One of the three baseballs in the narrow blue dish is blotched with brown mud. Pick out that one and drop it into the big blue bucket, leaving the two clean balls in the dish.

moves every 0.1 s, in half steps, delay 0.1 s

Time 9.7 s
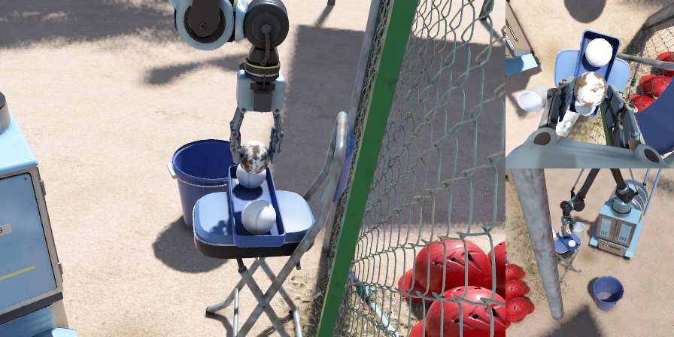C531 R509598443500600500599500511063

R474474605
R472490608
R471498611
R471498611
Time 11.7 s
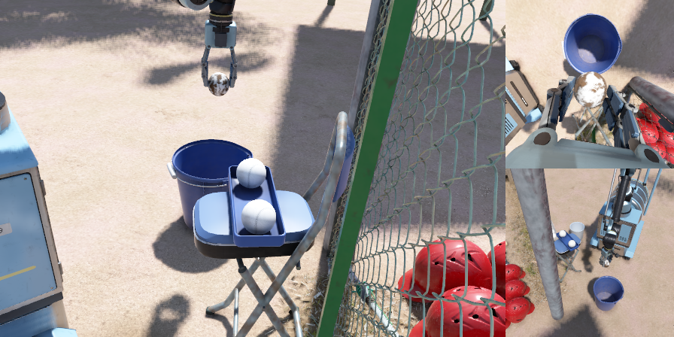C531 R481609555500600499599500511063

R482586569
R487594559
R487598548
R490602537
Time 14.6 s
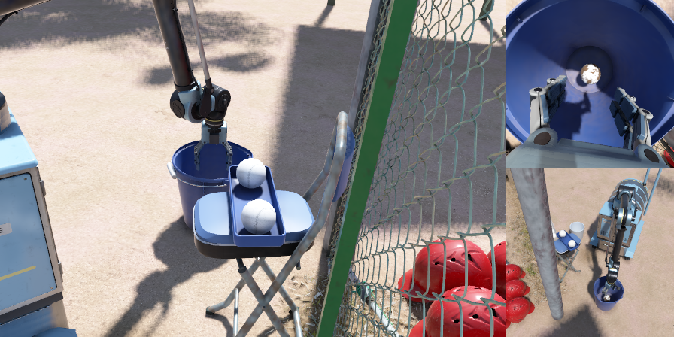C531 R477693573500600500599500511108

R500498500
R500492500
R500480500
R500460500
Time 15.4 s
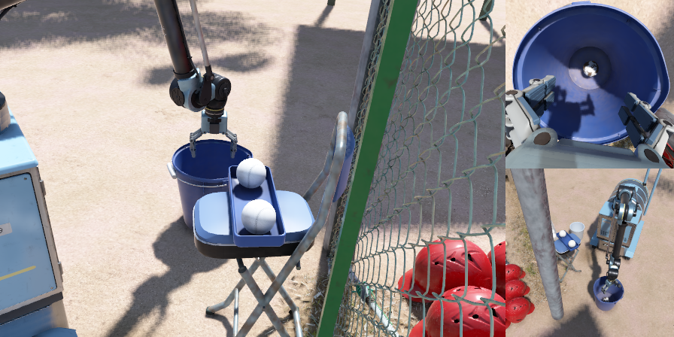C531 R477679573499600500599501511120

R500392500
R499406498
R499422498
R498444501
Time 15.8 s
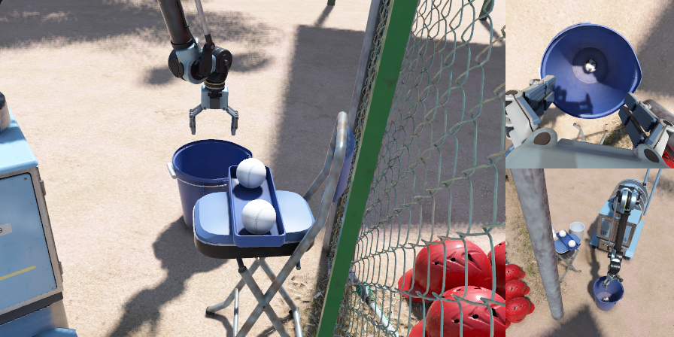C531 R477658573499600500599501511120

R500462500
R500480500
R500490500
hold
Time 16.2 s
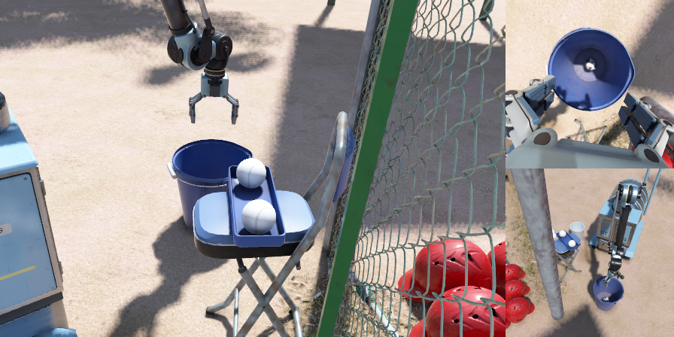C531 R477651573499600500599501511120

hold
hold
hold
hold
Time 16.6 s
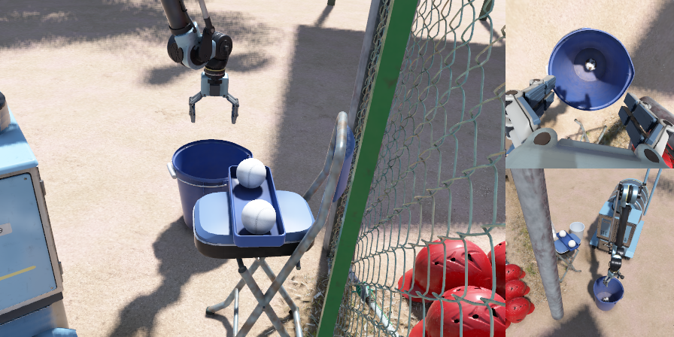C531 R477651573499600500599501511120

hold
hold
hold
hold
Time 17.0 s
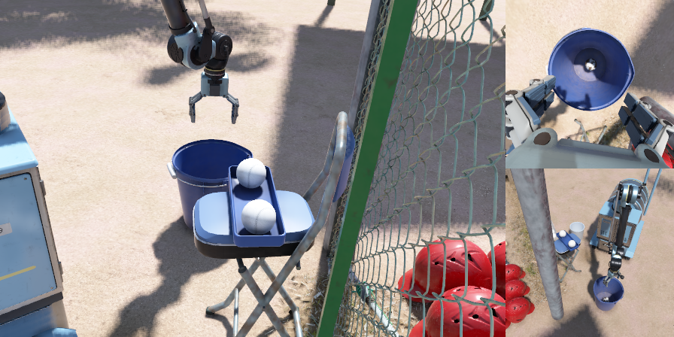C531 R477651573499600500599501511120

done
